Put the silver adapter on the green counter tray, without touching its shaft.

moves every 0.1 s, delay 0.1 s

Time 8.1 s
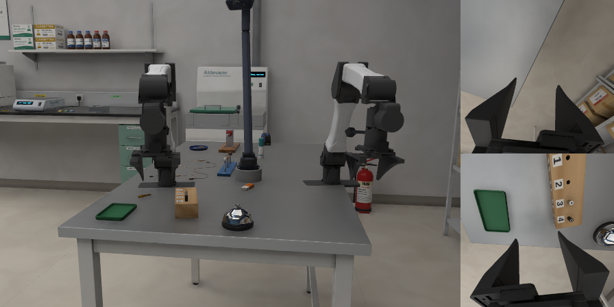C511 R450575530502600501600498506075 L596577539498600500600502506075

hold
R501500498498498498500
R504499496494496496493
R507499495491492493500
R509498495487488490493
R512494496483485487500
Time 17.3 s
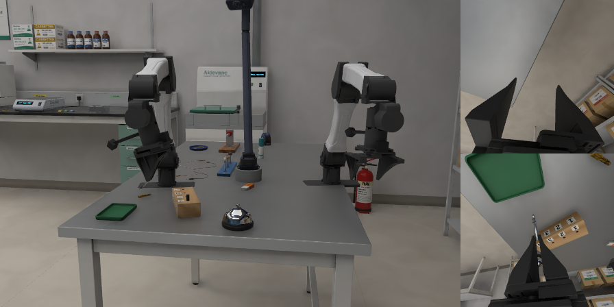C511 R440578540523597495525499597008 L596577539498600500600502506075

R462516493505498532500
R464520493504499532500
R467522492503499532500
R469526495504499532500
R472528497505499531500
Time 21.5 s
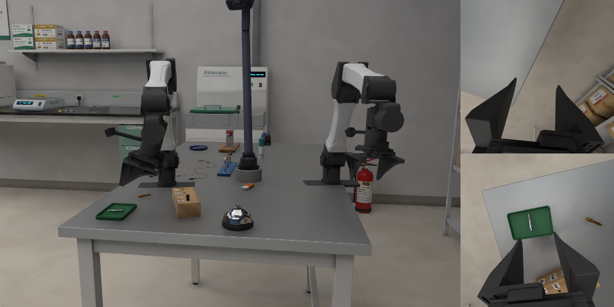C511 R424580544474596500518504598060 L596577539498600500600502506075

hold
hold
hold
hold
hold
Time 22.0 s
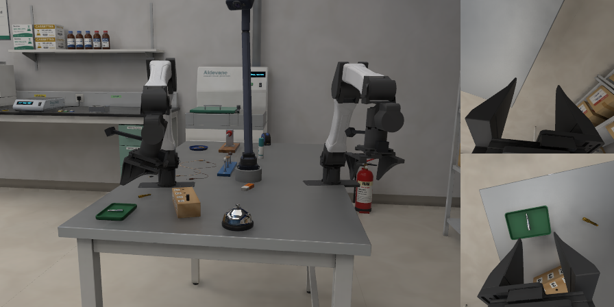C511 R424580544474597502517503598060 L596577539498600500600502506075

hold
hold
hold
hold
hold
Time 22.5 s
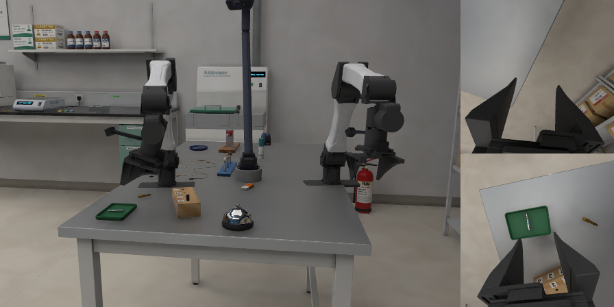C511 R424580544474597502517503598060 L596577539498600500600502506075

done
